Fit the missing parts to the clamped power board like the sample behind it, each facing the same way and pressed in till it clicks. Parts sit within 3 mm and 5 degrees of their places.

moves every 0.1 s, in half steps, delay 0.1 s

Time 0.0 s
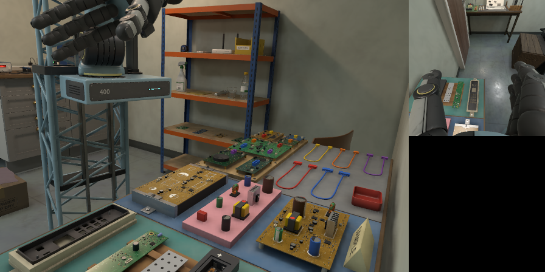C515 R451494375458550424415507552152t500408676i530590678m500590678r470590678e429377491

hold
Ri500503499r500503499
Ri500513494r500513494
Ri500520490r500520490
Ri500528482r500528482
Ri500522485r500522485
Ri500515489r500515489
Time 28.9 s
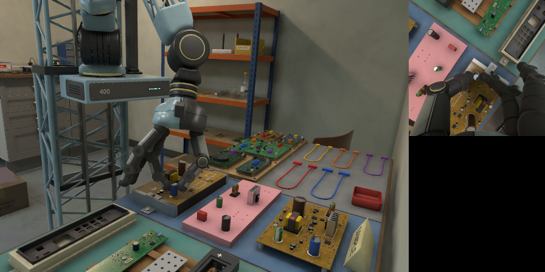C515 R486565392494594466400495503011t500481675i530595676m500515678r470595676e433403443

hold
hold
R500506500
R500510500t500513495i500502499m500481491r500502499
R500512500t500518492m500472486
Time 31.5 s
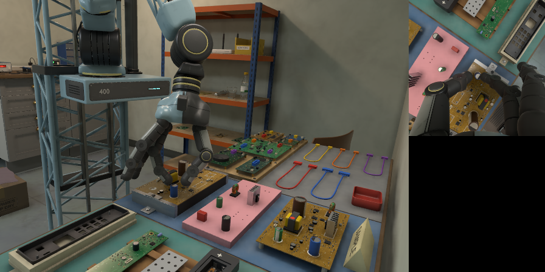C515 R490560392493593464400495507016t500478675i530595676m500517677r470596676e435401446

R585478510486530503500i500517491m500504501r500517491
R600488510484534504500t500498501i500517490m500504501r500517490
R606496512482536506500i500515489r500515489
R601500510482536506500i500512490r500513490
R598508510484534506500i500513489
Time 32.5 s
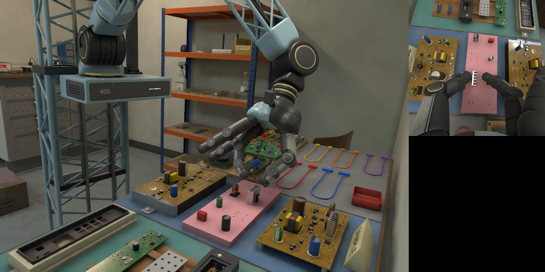C515 R530560396465582454416495554023t500476676i530625657m500522678r470624657e474422448

hold
hold
R500500500
R500502500i500501500
R500506500500498500500i500500501
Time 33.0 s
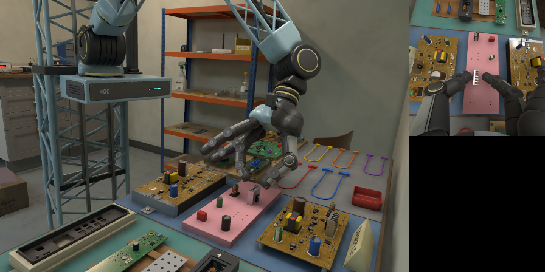C515 R530561396465582454416495555023t500476676i530625656m500522678r470624657e475422448

R500510500t500502500i500500501m500498500
R500518500t500501500
R500522500t500505499i500498502m500493498r500497502
R500518500t500503500i500500499m500498500r500501500
R500512500t500503499i500500499m500496499r500499501
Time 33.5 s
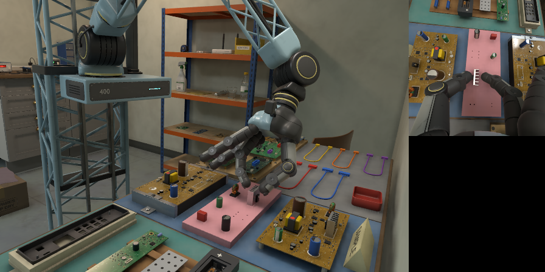C515 R530565396466582454416495554015t500479676i530623659m500517677r470623658e476425447

R500508500t500501500i500502498m500501501r500502499
Rt500503500m500497500
R500502500t500504501m500497501
Rm500496500
Rt500504500m500495500
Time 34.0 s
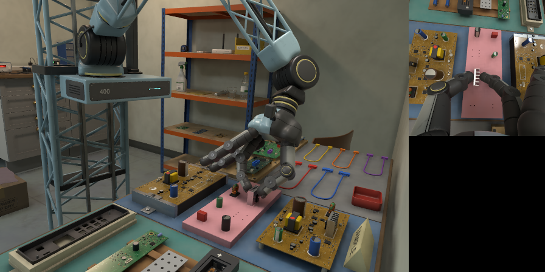C515 R530566396466582454416495554010t500482676i530622659m500516678r470625657e477426447

Rt500503499i500502498m500495498
R500498500t500506497i500499501m500489495r500496503
R500490500t500510495i500495504m500483492r500492507
R500478500500498500500t500511495i500492507r500492507
R496464502500492500500t500512495i500491507m500483493r500492506
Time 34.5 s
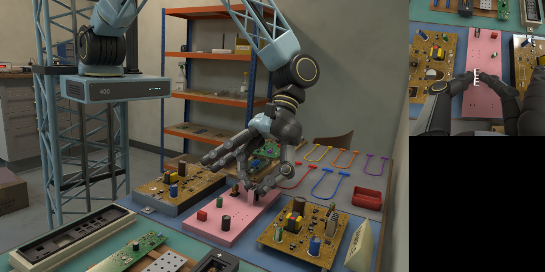C515 R530564396466582454416495554007t500483675i530617663m500514677r470619662e476424447

R492456503500482500500t500511496i500492506r500492506
R484464506500462500500i500492505r500492506
R477478508500442500500i500495503r500492505
R471488511500432500500i500496503
R471490511500430500500i500494503r500497502
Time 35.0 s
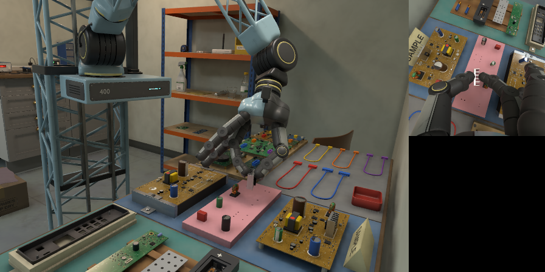C515 R526557397486582444402495517007t500483675i530608670m500514678r470606671e465410452

R471492509500430500500i500495503r500495503
R471494509500432500500i500500499r500495503e435458509
R473496507500436500500r500497502e434468499
R474498505502440500500r500498501
R476498504502444500500
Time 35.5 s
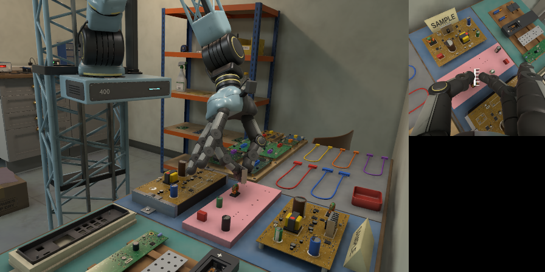C515 R520556399520582446410494457007t500483675i530601675m500514678r470603673e448400454

R478498504500448498500r500500499
R480500504500450498500r500499500
R480500502502452498500r500498501
R482498500502452498500r500495502
R484498498502452498500
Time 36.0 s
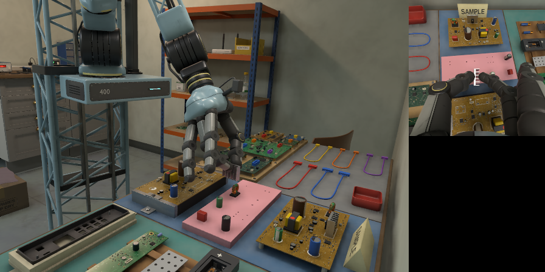C515 R515555402542582461439494421007t500483675i530601674m500514678r470600674e429400447

R484500498500452500500
R484500498500454498500r500497501
R484498498502452498500
R482500498502446498500
R480500500502440498500
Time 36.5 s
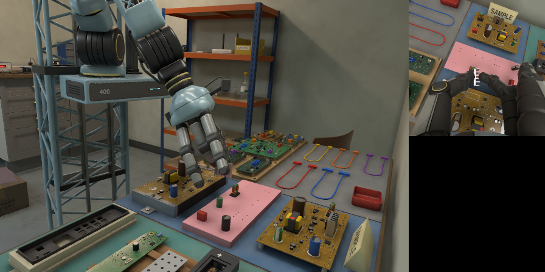C515 R510556403554582485481494402007t500483675i530601674m500514678r470595676e407406436

R480502498502436498500
R478502496502432498500
R480504496502432498500
R480504498502432498500
R482506500502432498500
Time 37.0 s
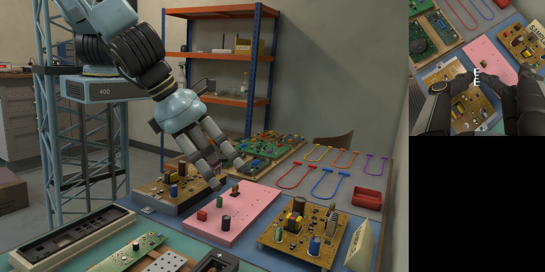C515 R504557405553582520541495409007t500484675i530601674m500514678r470594676e388422424

R482508500502432498500e483572453
R484510500502438500500e500564460
R488512499500448500500e511552467
R496512500500464500500
R498512500502478500500
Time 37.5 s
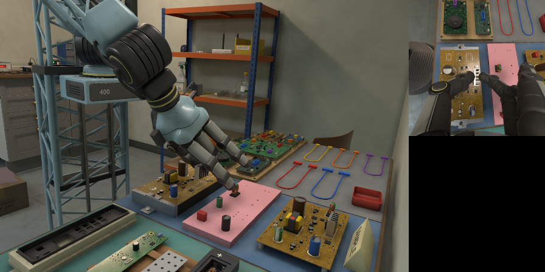C515 R499559406537582544581495441007t500484675i530601674m500514678r470594676e388436415

R498510502502488500500
hold
hold
hold
R502502500498506500500
R502504500498510500500
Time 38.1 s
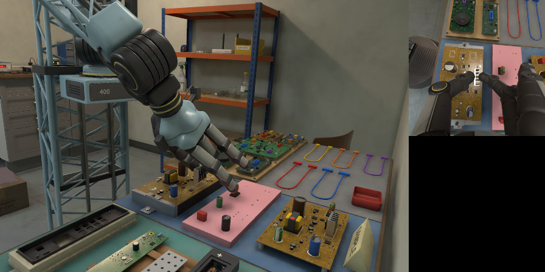C515 R499561406535581546583495445007t500484675i530601674m500514678r470594676e388438414

R500506500
R500506500
R500508500
R500506500
R500506500
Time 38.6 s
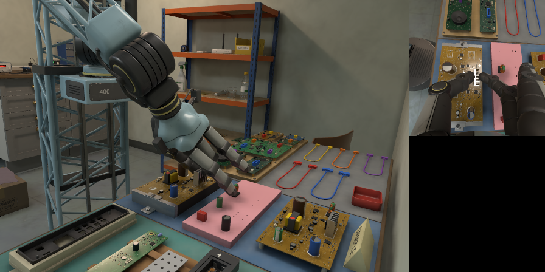C515 R499563406537582544581495442007t500484675i530601674m500514678r470594676e388438414

R500504500
R500502500
hold
hold
R500504500t500518492i500508495m500472487r500503499
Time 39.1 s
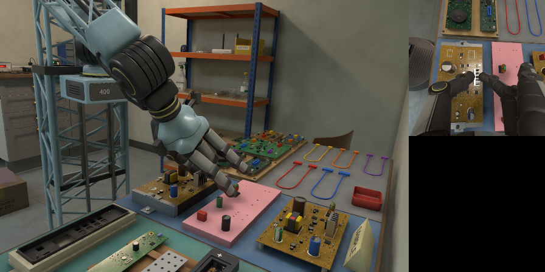C515 R499563406537582544581495442007t500484675i530601674m500514678r470594676e388439414

R500508500t500528485m500459475
R500512500t500529485m500458474r500502499
R500514500t500528485i500504497r500499500
R500516500m500457473
R500518500r500498501
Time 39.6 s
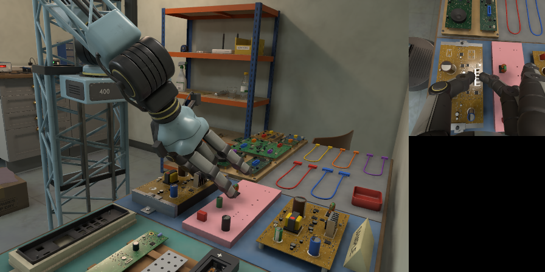C515 R499564406537582544581495442005t500485674i530605672m500514677r470596676e389439413

R502522498
R502524498
R502526498498500500500
R502524498
R502516498
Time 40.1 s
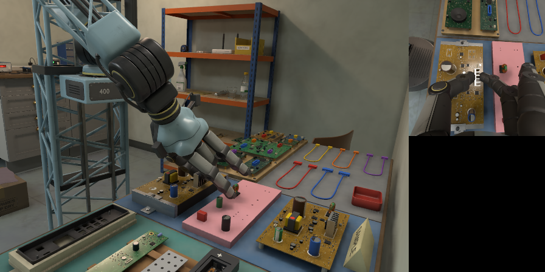C515 R499564406537582544581494442005t500485674i530603673m500514677r470595676e389439413

R502508498
R502500498
R502496498
R502496500
hold
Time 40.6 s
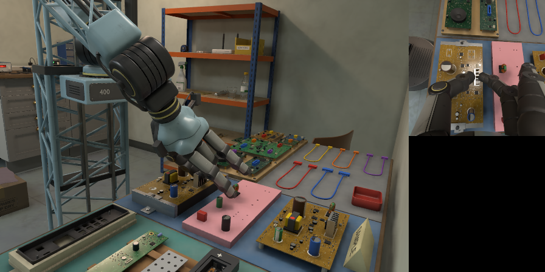C515 R499564406537582543581494442005t500484675i530603673m500513677r470595676e389438414

hold
Rt500515493i500503498m500477489
R500498500t500501500i500501500m500499500
Rt500499500m500501500
R500496500
R502488500t500500499m500500499
R504480500t500500499m500501499r500502499
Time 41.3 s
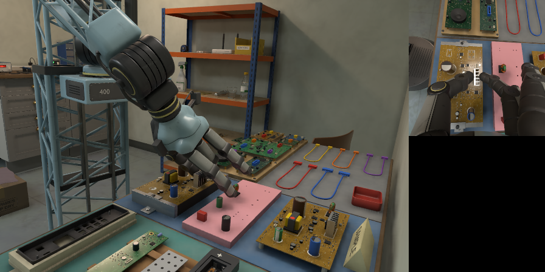C515 R499563406537582543581494442010t500481675i530603673m500515678r470595676e389438414

R516468496t500498500i500501499m500503500r500504498
R535462492498498502500t500498500i500503498m500503500r500505497
R565474485495496507500t500496501i500512492m500504501r500515492e560490498
R583496482491496507500i500515490r500520488
R579520482493496507500i500515488m500503501r500519488
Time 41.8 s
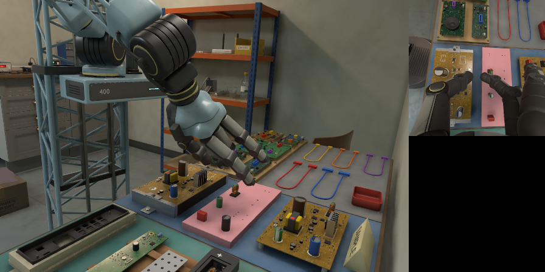C515 R511557403533585541583495444016t500479675i530613667m500519678r470608669e400435414

R557532488494496505500i500510491r500514490
R531532493496498502500i500508493r500509493
R514524497496500500500i500509492r500506495
R502514500
Ri500505496r500502498
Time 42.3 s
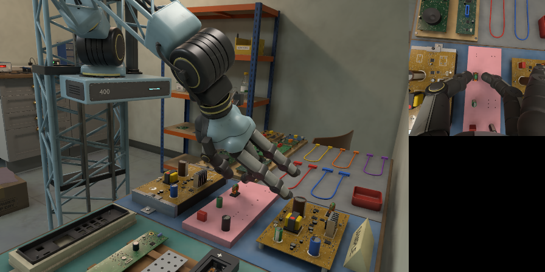C515 R519563401530587539584495446019t500478676i530622660m500520678r470623658e410439412

R500500500i500504496
Ri500502498
hold
hold
R498506500
R498512500t500501500m500498500
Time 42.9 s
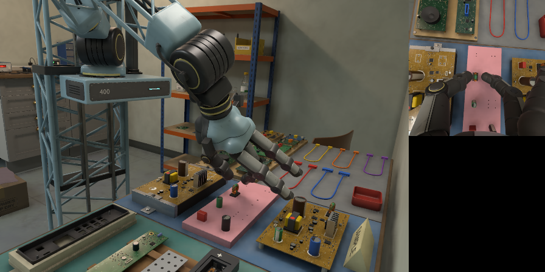C515 R519563401531587539584495446019t500478676i530625657m500520678r470624657e410439412

R498518500502500500500m500498499
R500520500t500504499i500497502m500493498r500498502
R500520500t500502500i500499500m500497500r500501500
R500514500i500500501m500497499r500499501
R500508500t500504499i500497503m500494498r500496504
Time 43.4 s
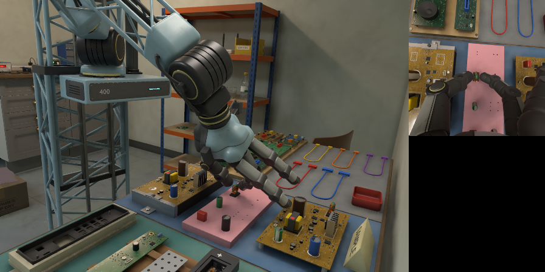C515 R519568401531586540584495445012t500480675i530623658m500516677r470625657e411442410

R500504500t500502501i500502499m500499501r500499500
Rt500504500m500498501r500503497
Rt500503501m500504502
Rt500505500
Rt500501499m500497499
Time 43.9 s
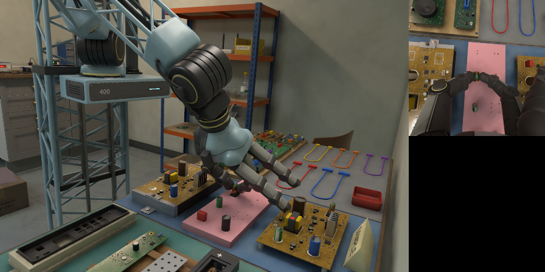C515 R519569401531587540584495445008t500484676i530625657m500515678r470624657e411443410

Rt500504498i500497502m500490497r500496503
R500490500t500506496i500493506m500485494r500493506
R498480504t500508496i500493506m500486494r500493506
R488470517t500509497i500492506r500492506
R476466537i500492506r500492506
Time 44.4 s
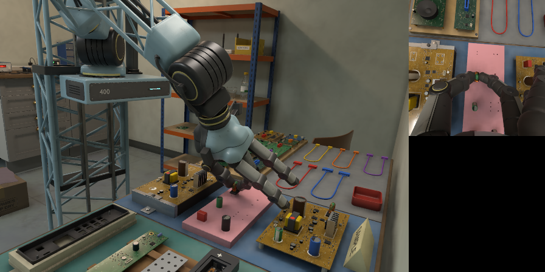C515 R519566402531587540584495445004t500485675i530619662m500512677r470619662e410439412

R461472556i500492506r500492506e460456524
R453482571i500492505r500492505e456458524
R453496569i500492505m500487495r500492505e462466522
R462502558i500492505r500492505e474474517
R474508539i500492505r500492505e485488510
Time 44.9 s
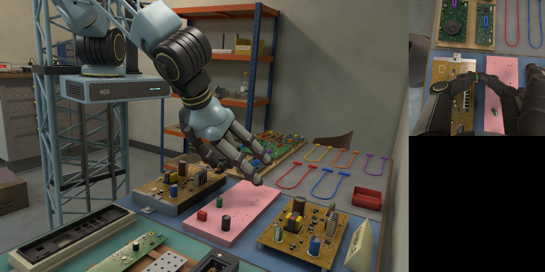C515 R508561417531587539584495445004t500486675i530607670m500513677r470607670e400429418

R484510522i500492504r500492504e492498503
R493508509e498502498
Rr500496502e500502498
Ri500496501r500496502
hold
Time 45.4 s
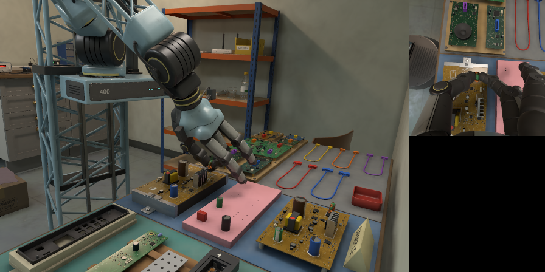C515 R505563422531587540584495445004t500486675i530598675m500513678r470598675e399429418

hold
R500502500500504500500
R500504502500508500500
R500506502498506498500
R500506502
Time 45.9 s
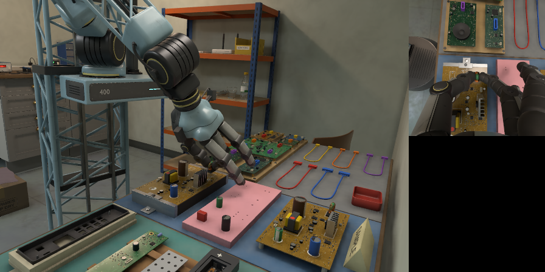C515 R506564422532587538582495442004t500486675i530594676m500513678r470595676e399428418

R500506500
R500508500
R500506500
R500506500
hold
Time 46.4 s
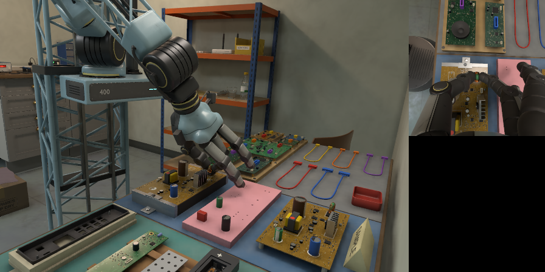C515 R506566422533587538582494442004t500486675i530594676m500513678r470595676e400429418

hold
hold
R500504500t500513494i500503499m500479491r500502499
R500508500t500519490m500470484
R500512500t500520490i500501500r500501499
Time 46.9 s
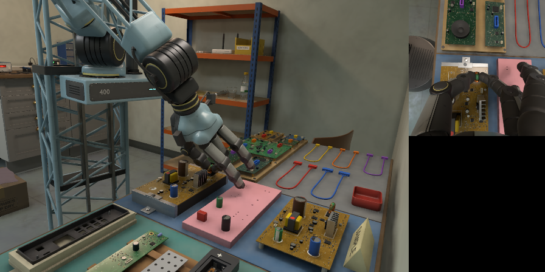C515 R506566422533587538582494442003t500486675i530596675m500512677r470596676e400429418

R500514500m500470484
Rt500519491i500498501r500499500
hold
R502508500m500469484
R502504500
R500500500
R500496500
hold
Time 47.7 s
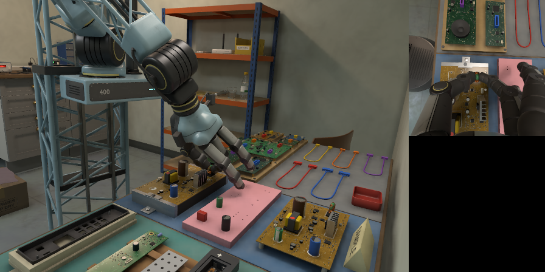C515 R505566422533587538582494442002t500486675i530595676m500512677r470595676e400429418

hold
Rt500515493m500476488
Rt500505498m500491497
Rt500499500m500500501
R500496500m500501500
R500488500
R500478498t500500499m500501499
R501466486498488502500t500498499m500502499
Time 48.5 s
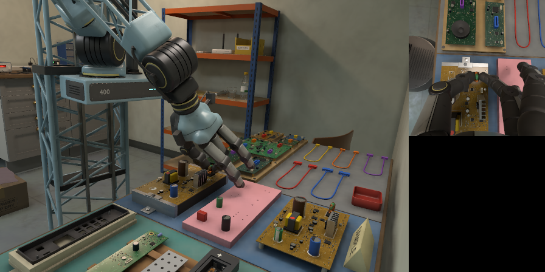C515 R505564422533587538582494442007t500484675i530595676m500514678r470595676e399428419

R501458470496470504500t500499499m500501499
R501464450492452505500t500495500i500512494m500505500r500512494e521514490
R497476434488440505500t500495501i500517491m500506501r500517491e532528481
R497486428486432503500t500495501i500517490r500521487e542534478
R499490428484430504500i500516489r500518487e546532479
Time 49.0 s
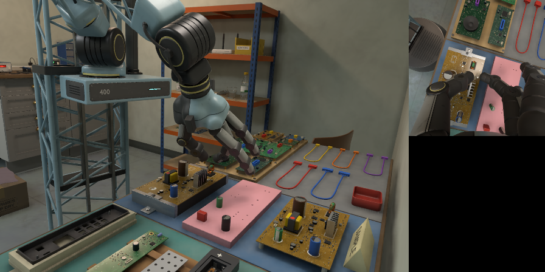C515 R504556410515590541597494477015t500480675i530607670m500519678r470607670e405431416

R499496428484430502500i500514489r500513491
R497500428484430500500i500511491r500508494
R497504428484430498500r500505497
R497508428483430496500
R497514430485430493500t500499500i500502499r500501499e515530486
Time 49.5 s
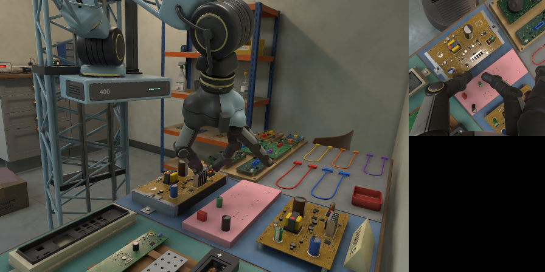C515 R503555391493595530591494540019t500478675i530623658m500520678r470624657e414439412

R495518432485432491500e505530485
R494524438487440491500r500501499e499530486
R495528450491452493500r500503497
R499530468493470495500
R499526486496484496500
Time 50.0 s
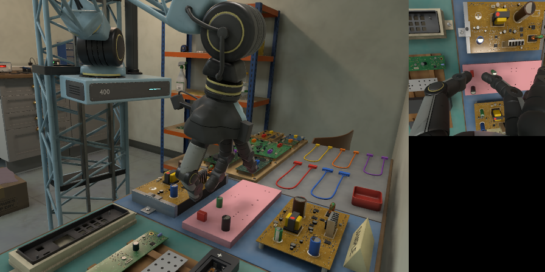C515 R502561375488598516558494581020t500477676i530625657m500520678r470622659e414447408

R500514498
hold
hold
R500500500
hold
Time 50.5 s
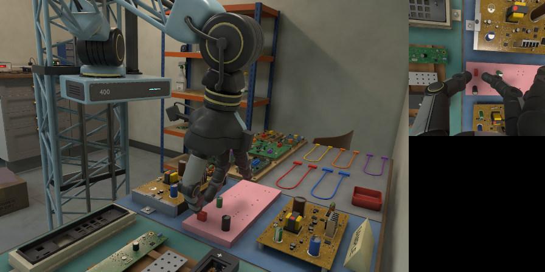C515 R502564373489598514554494584020t500477676i530625657m500520678r470622659e414448408

R498506500
R498512500t500501500m500498500r500502498
R498518500498498502500m500499500
R500520500t500502499i500499501m500495498
R502518502t500500501i500499500m500499500r500503497
R502514502t500504500m500496500
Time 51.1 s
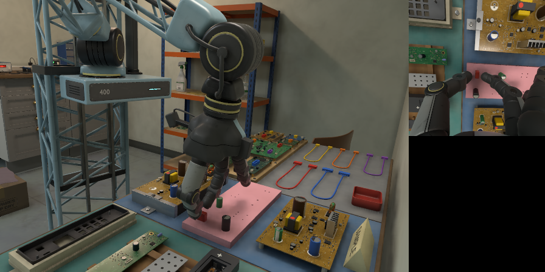C515 R501568373487598513554496584017t500478675i530625657m500518677r470621660e416449407

R500508500
R500504500t500505500i500503497m500496500
Rt500504500m500496500
Rt500504500m500496500
Rt500504500m500496500
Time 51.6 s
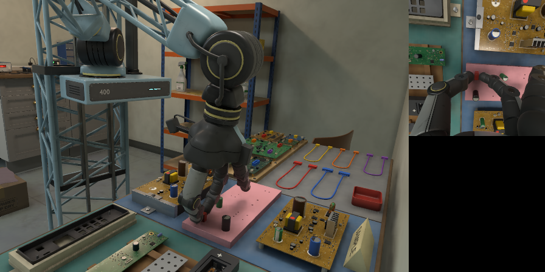C515 R501569373488598513554496584008t500482676i530620661m500514678r470621660e416450407

Rt500501500m500497499
Rt500504498i500502498m500492496r500501499
R500492500t500507497i500497502m500487494r500497503
R498480502500502500500i500494505r500493505
R497464512500510500500t500508496i500493505r500492506e485478508
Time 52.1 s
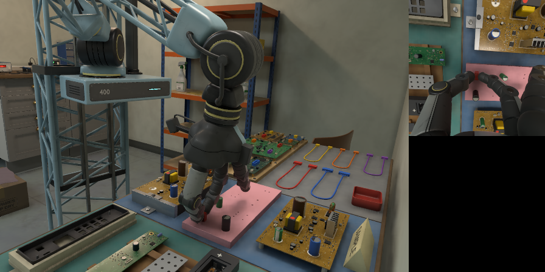C515 R501568373488598513554496584005t500484676i530616664m500512677r470619662e416449408

R497452526500520498500t500508497i500495503r500492506
R493450549500538498500i500496503r500492505
R489456569502554500500i500494504r500493505
R486466580502562500500i500493504r500496502
R486476582502566500500i500497502r500496502e472436537
